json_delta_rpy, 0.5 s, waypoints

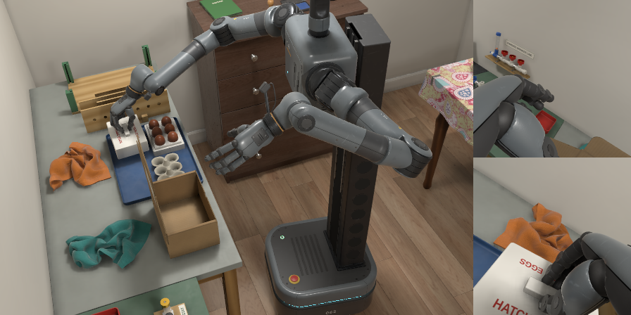R 739 -221 108, 3 14 -99, 99 15 5, 13, tips 16 30 124, 24 58 125, 6 60 124, -13 40 60. L 418 395 486, 68 -45 -57, -56 -83 -1, 96, tips 17 13 122, 29 -106 123, 6 -107 125, -18 -107 121. Base. Camera 496 1480 1456, -8 -73 -68, -98 16 -6

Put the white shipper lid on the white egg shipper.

{"right": {"position": {"x": -55.7, "y": -7.9, "z": 46.6}, "rotation": {"roll": 0.0, "pitch": 0.1, "yaw": 0.1}, "grip": 0.00, "thumb": {"thumb_x": 2.7, "thumb_y": 21.5, "thumb_z": -7.8}, "index": {"index_x": -1.0, "index_y": -13.2, "index_z": -5.1}, "middle": {"middle_x": 0.0, "middle_y": -8.3, "middle_z": -3.9}, "ring": {"ring_x": -0.1, "ring_y": 1.4, "ring_z": -2.7}}, "left": {"position": {"x": -0.4, "y": 0.0, "z": 0.1}}, "base": {"forward": -0.1, "left": 0.0, "turn_left": 0.0}}
